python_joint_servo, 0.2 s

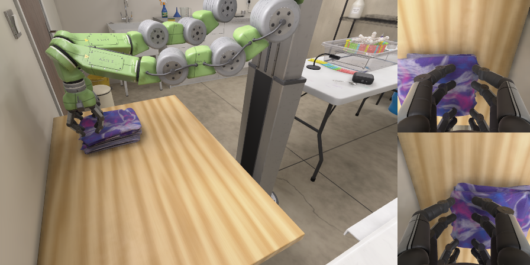R joints -14 60 19 16 142 116 -32, 693 -49 93, 0 1 -100, -99 -13 -1, 30, tips 18 -23 146, 18 23 146, -18 23 147, -18 -23 146. L joints -12 52 17 35 47 -131 -113, 677 68 91, 0 0 -100, 99 13 0, 30, tips 18 23 147, 18 -23 147, -18 -23 147, -18 23 147. Torso joints 651. Base. Camera 523 797 518, -27 -78 -57, -95 32 1
right.servo_j([-0.237, 1.047, 0.329, 0.283, 2.470, 2.025, -0.564])
right.gripper.move(0.030)
right.move_thumb(0.018, -0.023, 0.146)
right.move_index(0.018, 0.023, 0.146)
right.move_middle(-0.018, 0.023, 0.147)
right.move_ring(-0.018, -0.023, 0.146)
left.servo_j([-0.216, 0.906, 0.301, 0.604, 0.824, -2.278, -1.973])
left.gripper.move(0.030)
left.move_thumb(0.018, 0.023, 0.147)
left.move_index(0.018, -0.023, 0.147)
left.move_middle(-0.018, -0.023, 0.147)
left.move_ring(-0.018, 0.023, 0.147)
torso.move(0.651)
base.move(0.000, 0.000, 0.000)

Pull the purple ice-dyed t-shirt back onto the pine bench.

right.servo_j([-0.239, 1.039, 0.302, 0.319, 2.469, 2.023, -0.562])
right.move_index(0.018, 0.022, 0.146)
right.move_middle(-0.018, 0.022, 0.146)
left.servo_j([-0.215, 0.887, 0.322, 0.589, 0.807, -2.253, -1.991])
left.move_index(0.018, -0.024, 0.147)
left.move_ring(-0.018, 0.024, 0.147)
torso.move(0.652)
